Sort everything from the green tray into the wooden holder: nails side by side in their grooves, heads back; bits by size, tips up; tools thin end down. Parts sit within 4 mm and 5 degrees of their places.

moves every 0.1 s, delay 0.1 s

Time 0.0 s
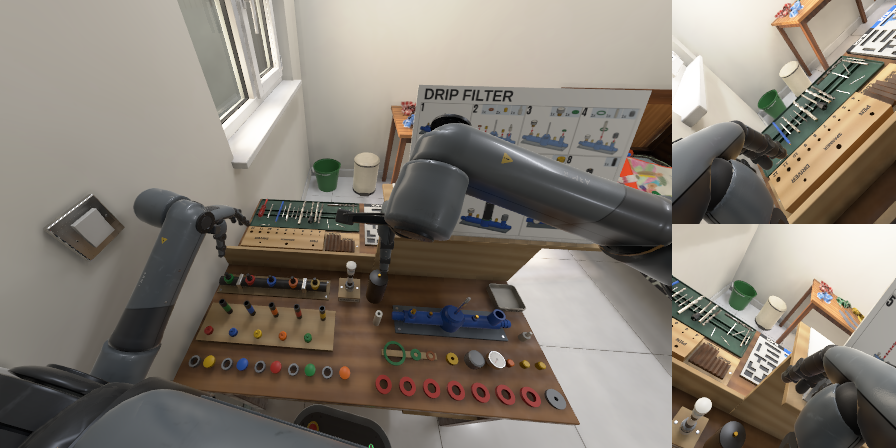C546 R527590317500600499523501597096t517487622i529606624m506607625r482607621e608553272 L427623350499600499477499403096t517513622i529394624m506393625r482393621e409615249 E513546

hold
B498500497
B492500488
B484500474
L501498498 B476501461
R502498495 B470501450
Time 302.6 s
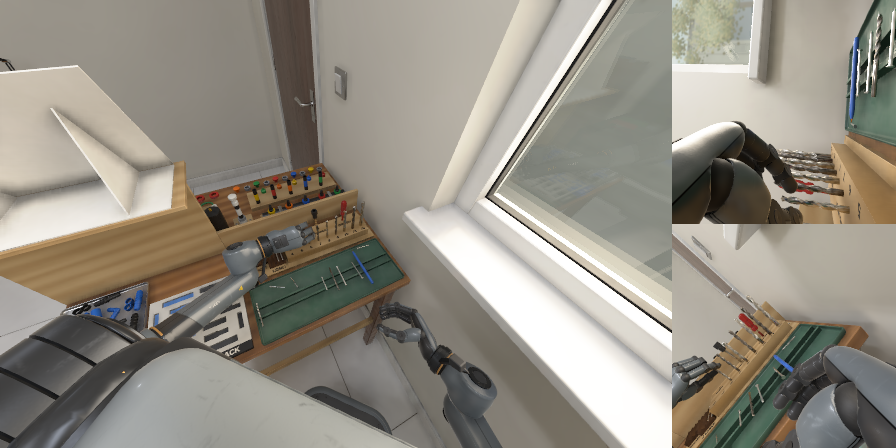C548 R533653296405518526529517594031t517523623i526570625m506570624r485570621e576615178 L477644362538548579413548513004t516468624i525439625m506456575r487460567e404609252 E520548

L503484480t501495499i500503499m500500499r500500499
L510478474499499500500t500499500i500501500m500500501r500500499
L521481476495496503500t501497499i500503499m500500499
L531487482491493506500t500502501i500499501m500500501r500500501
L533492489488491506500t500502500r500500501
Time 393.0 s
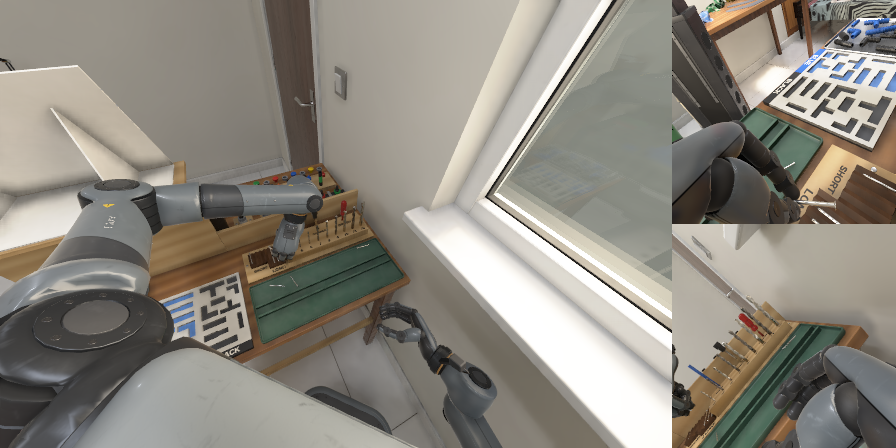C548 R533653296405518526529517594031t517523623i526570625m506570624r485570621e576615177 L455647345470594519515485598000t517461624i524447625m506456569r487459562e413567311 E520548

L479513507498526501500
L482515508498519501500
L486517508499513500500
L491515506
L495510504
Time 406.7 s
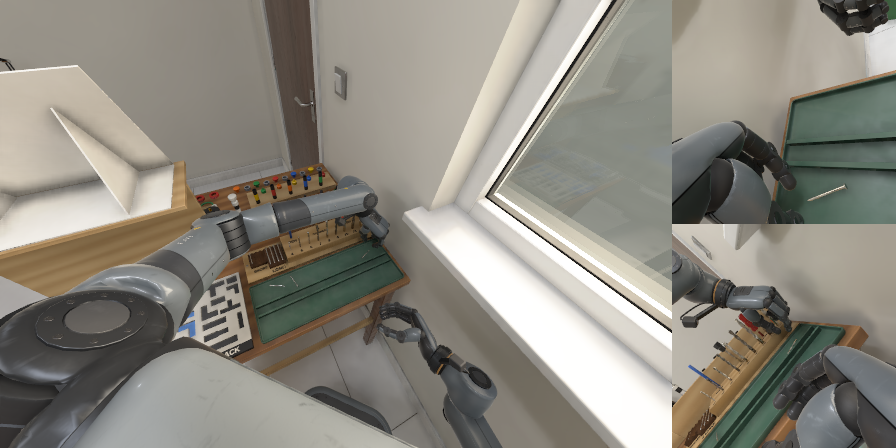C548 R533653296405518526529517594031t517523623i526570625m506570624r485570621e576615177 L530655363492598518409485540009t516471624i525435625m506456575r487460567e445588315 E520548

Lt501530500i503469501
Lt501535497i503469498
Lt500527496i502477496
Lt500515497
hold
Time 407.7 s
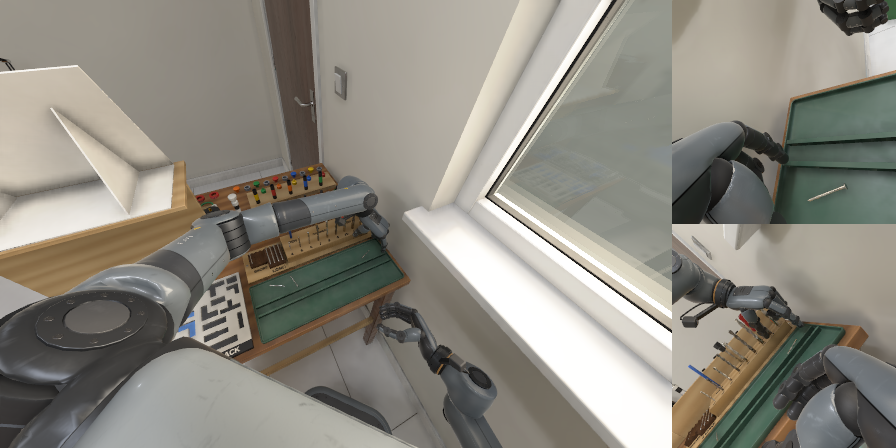C548 R533653296405518526529517594031t517523623i526570625m506570624r485570621e576615177 L530655363492598518410485540061t517508623i528404625m506456575r487460567e445588315 E520548

Lt500485493i499512488
Lt500485486i499512486
Lt500488486i499511489
Lt500490491i499510495
Lt500490496i499510499
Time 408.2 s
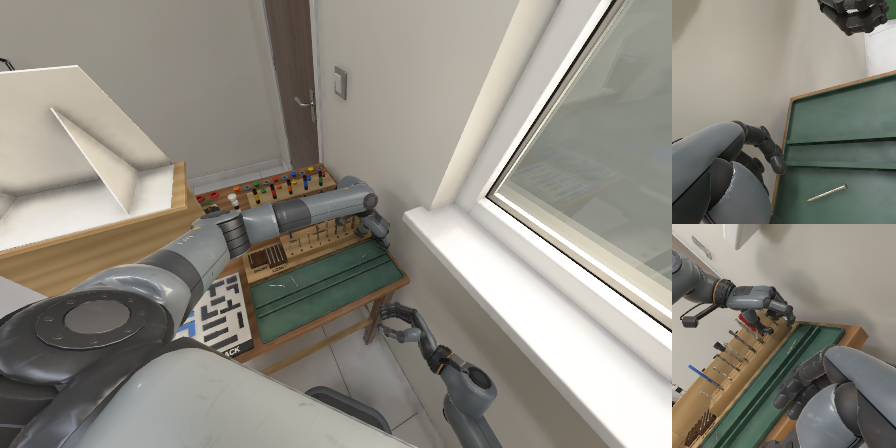C548 R533653296405518526529517594031t517523623i526570625m506570624r485570621e576615177 L530655363492598518410485540028t517485610i527425609m506456575r487460567e445588315 E520548

Lt500490499i499512500
Lt500490500i499505500
Lt500493500i499505500
Lt500494500i499503500
Lt500503499i500502499
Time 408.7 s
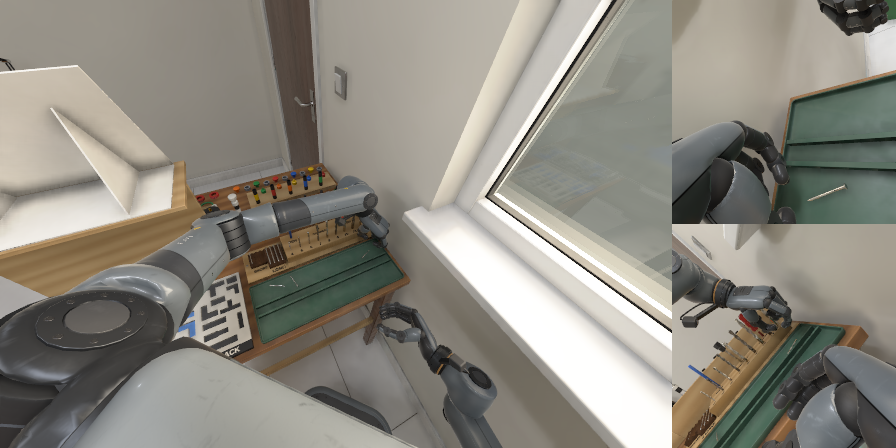C548 R533653296405518526529517594031t517523623i526570625m506570624r485570621e576615177 L530655363492598518410485540009t517472608i525436609m506456575r487460567e445588315 E520548

Lt501504499i500504499m500500498r500500498
Lt501500500i500501500m500499500r500501500
Lt500497500m500500501r500500501
Lm500500501r500500501
Lt499500500i500501500
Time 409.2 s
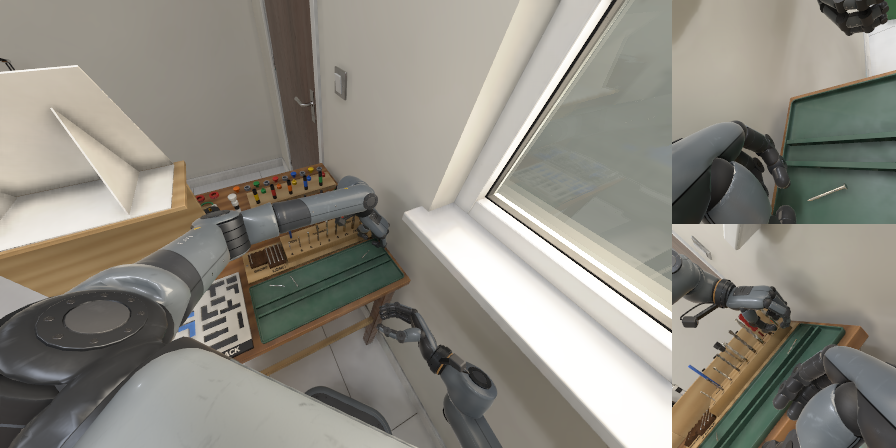C548 R533653296405518526529517594031t517523623i526570625m506570624r485570621e576615177 L530655363492598518410485540007t518471608i525439609m506456575r487460567e445588315 E520548

Lt500499499i500502499m500500498r500500498
Lt500501500i500500499m500501500r500501500
Lt500498499i500501499m500500499r500500499
Lt500499501i500498501m500500501r500500501
Lt500499500i500501500
Lt500499500m500500498r500499498
L500500499t500499500i500499500m500500501r500500501
L500502499499498500500m500500501r500500501
L500504498498495499500
L500503499496491498500
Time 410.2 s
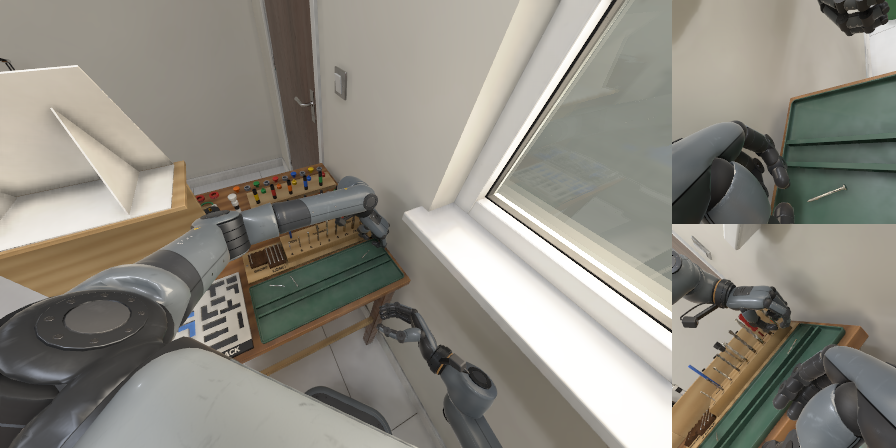C548 R533653296405518526529517594031t517523623i526570625m506570624r485570621e576615177 L530656362492598517409486539005t517469607i525439608m506456575r487460566e445588314 E520548

L500502500494486498500
L500503501493481497500
L500505501492480496500
L499505502493482495500
L499506501495486496500
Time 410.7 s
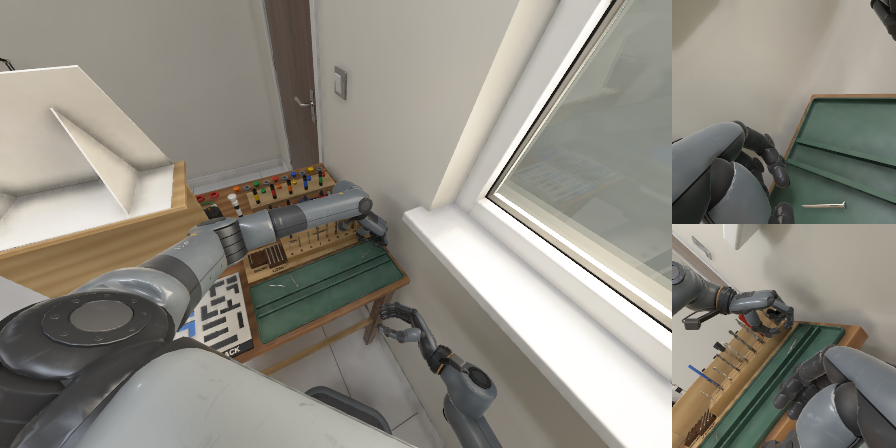C548 R533653296405518526529517594031t517523623i526570625m506570624r485570621e576615177 L530658362493600506402492517005t517469607i525439609m506456575r487460567e442591312 E520548

L499507501497491497500
L500506500499495498500
hold
L500501500
hold
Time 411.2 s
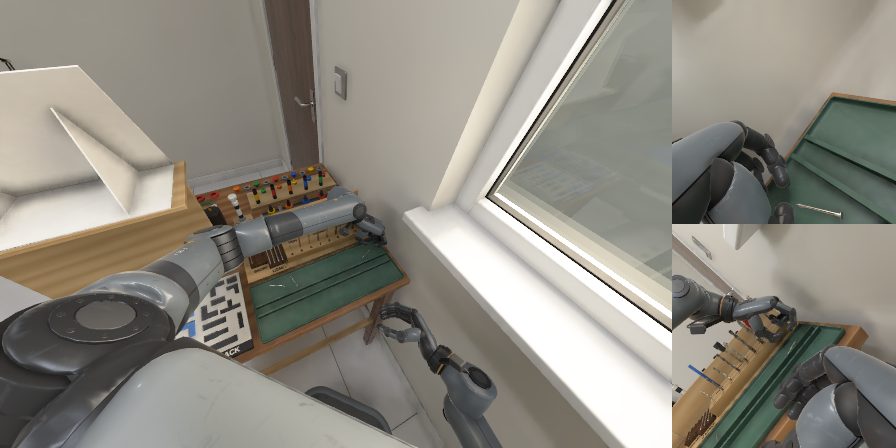C548 R533653296405518526529517594031t517523623i526570625m506570624r485570621e576615178 L530661362498600498400498498005t517469607i525439609m506456575r487460567e441594310 E520548

hold
L499504498
L498507496
L496510493499501501500
L495510493
L497510495500501500500
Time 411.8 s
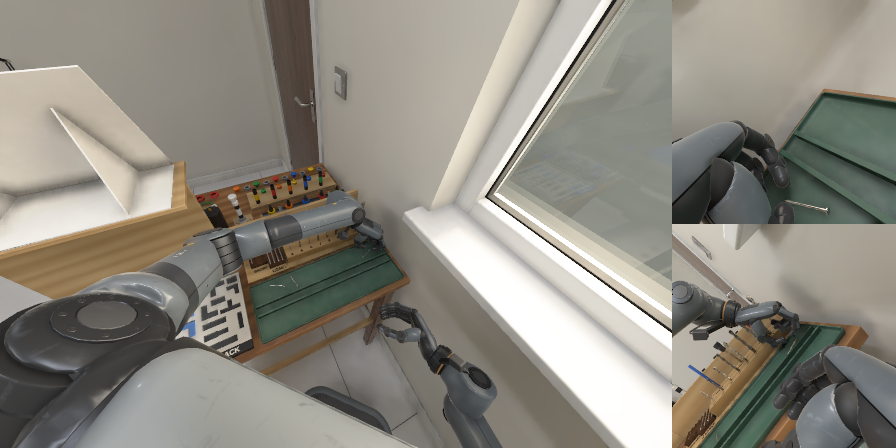C548 R533653296405518526529517594031t517523623i526570625m506570624r485570621e576615177 L529664360497600497400497499005t517469607i525439609m506456575r487460567e440595309 E520548

L499510498
L500508500
L500504500
L500501500
Lt500497500i500502500
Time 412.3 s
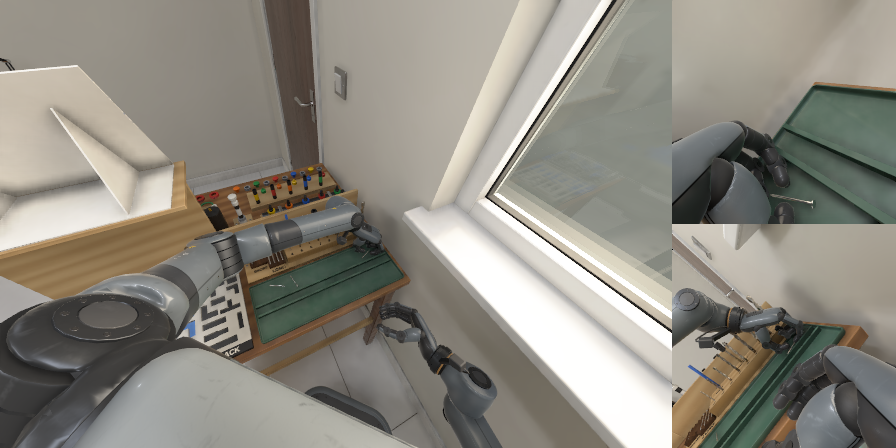C548 R533653296405518526529517594031t517523623i526570625m506570624r485570621e576615177 L528668359498600498400498499005t517469607i525439609m506456575r487460567e440596308 E520548

L500500500t500495500i500504500
Li500504500
Lt500497500i500505500
Lt500498500i500505500
Lt500497500i500505500
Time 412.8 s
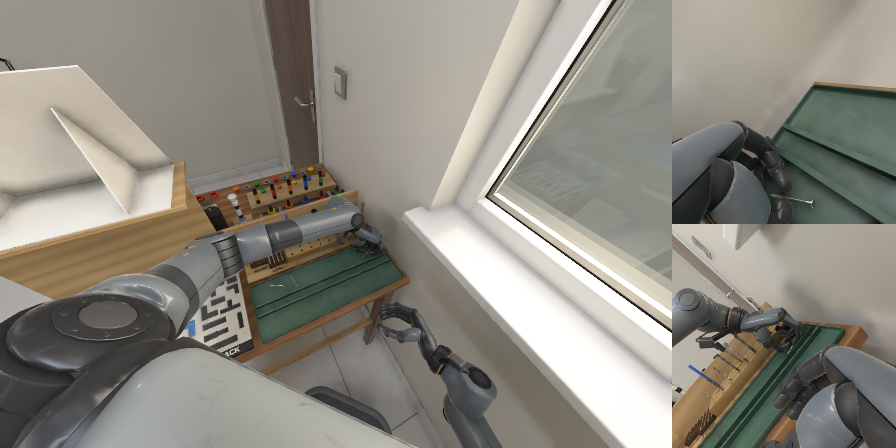C548 R533653296405518526529517594031t517523623i526570625m506570624r485570621e576615177 L528668359498600498400498499000t517464607i525444609m506456575r487460567e440596308 E520548

Lt500497500i500505500
Lt500496500
Lt500501500i500501500
Lt500498499i500502499m500500499r500500499
Lt501497498i500504497m500500497r500500497
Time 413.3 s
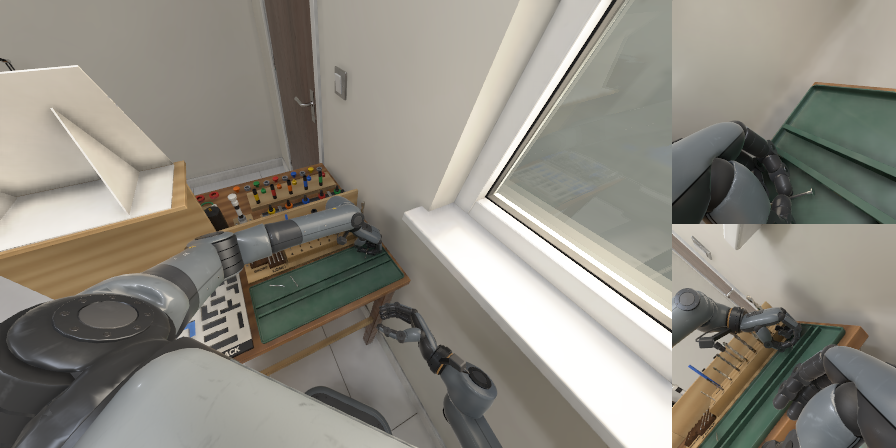C548 R533653296405518526529517594031t517523623i526570625m506570624r485570621e576615178 L529668359498600498400498499000t517462608i524448609m506456575r487460567e440596308 E520548

Li500504498
Lm500500497r500500497
Lm500500497r500500497
Lm500500497r500500497
Lm500500497r500500497
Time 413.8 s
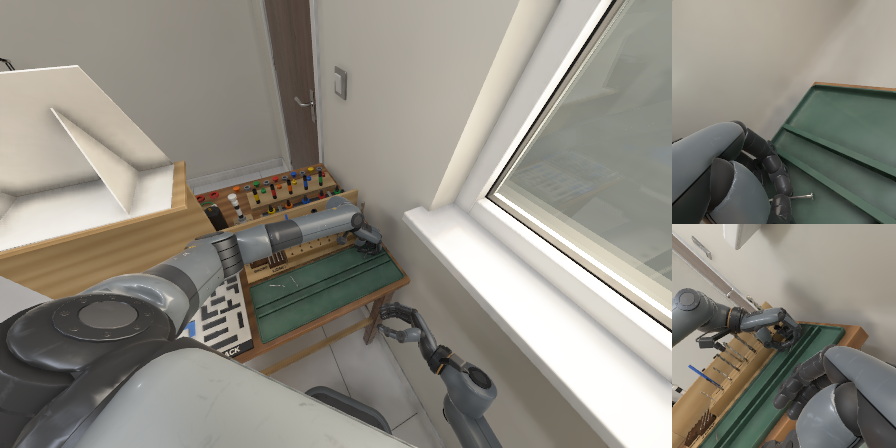C548 R533653296405518526529517594031t517523623i526570625m506570624r485570621e576615177 L528668359498600498400498499000t517461607i524449609m506456571r487460562e440596308 E520548

hold
L500499499m500500497r500499498
L501495498
L501490495500501500500
L497483491500506501500m500499498r500499498
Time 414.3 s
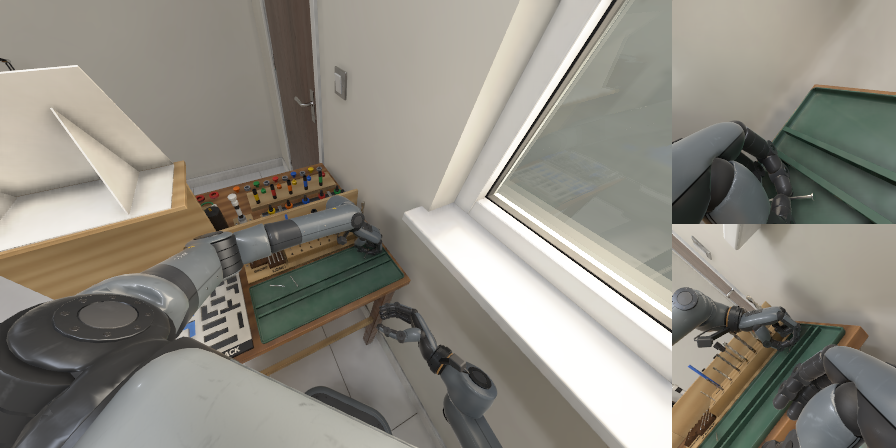C548 R533653296405518526529517594031t517523623i526570625m506570624r485570621e576615177 L529667359498600498400498500000t517461607i524449609m506456567r487459559e440596308 E520548

L491478486501512503500
L484478483502520504500
L477482481501526505500
L472485482500529505500
L469488483500530506500e488484506
